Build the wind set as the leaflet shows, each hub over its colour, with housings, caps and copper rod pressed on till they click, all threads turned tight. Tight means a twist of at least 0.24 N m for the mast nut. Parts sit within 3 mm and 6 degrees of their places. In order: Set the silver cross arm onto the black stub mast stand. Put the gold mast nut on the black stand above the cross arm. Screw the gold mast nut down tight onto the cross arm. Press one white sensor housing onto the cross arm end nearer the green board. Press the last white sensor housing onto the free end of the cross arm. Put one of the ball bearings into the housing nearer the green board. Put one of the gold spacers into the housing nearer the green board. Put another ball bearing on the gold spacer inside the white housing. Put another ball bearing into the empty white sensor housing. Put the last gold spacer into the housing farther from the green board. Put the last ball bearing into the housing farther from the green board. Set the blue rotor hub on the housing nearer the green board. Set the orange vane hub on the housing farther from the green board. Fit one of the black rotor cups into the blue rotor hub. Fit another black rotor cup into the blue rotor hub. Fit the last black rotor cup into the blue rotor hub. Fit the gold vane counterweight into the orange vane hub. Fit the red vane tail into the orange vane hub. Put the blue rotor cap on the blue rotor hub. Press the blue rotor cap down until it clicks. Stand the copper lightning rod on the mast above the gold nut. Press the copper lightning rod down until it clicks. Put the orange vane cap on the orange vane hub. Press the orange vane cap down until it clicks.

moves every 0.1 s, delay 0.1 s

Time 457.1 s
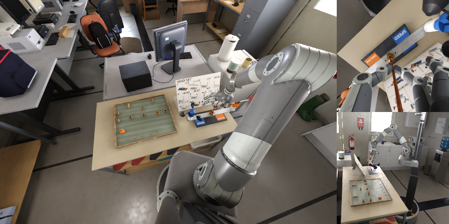C557 R595681383491600505411490545001t500487675i530594676m500511678r470598675e579544312

Rt500508497m500486494r500499500
Rt500502499m500497499r500499500
Rt500499500m500501500r500501500
Rt500497500m500502500r500501500
Rt500496500m500503500
R500501500t500494500i500504498m500506500r500503498
Rt500490500i500514493m500510500r500513492
Rt500493501i500522488r500515491
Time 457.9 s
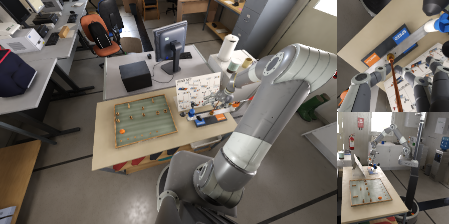C557 R595681382491600504411490545008t500483675i530594676m500514678r470600675e579544312

Ri500521488m500505500r500515490
Rt500498500i500514491r500511491
Ri500509492r500509492
Ri500505495r500510492
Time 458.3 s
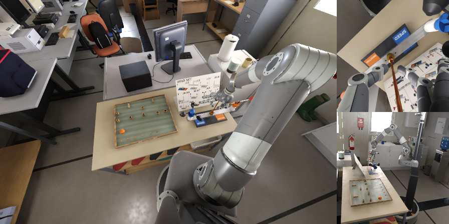C557 R595681383491600504411490545023t500476676i530619662m500522678r470616665e579544312

Ri500504496r500510491
Ri500503497r500505496
Ri500503497r500502498
R499499501499500498500
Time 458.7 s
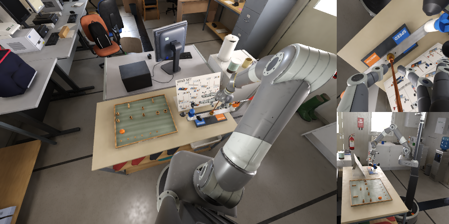C557 R595681383491600504411490545023t500476676i530619662m500522678r470624657e579544312

R499497501498500496500i500506494
R498497501498500496500
R498498501498500497500
R500499500
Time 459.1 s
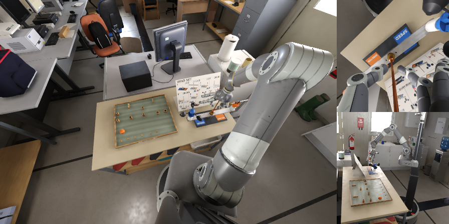C557 R595680383495600502411495545024t500476676i530618663m500522678r470624657e576543313

R500501500
R500507499
R500511500
R500511500
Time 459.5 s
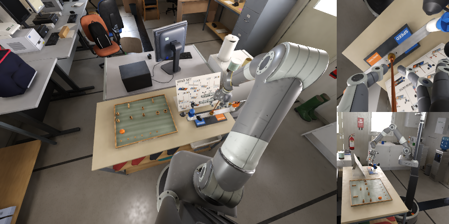C557 R595681383497600501411496545024t500476676i530619662m500522678r470625657e575544314

R500513499
R500515499
R499517499
R498518499
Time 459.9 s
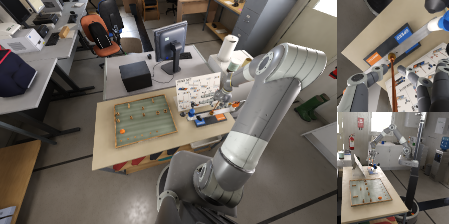C557 R595682384497600502411496545024t500476676i530619662m500522678r470625657e576544316

R498519498
R499520498
R498518498
R498512498
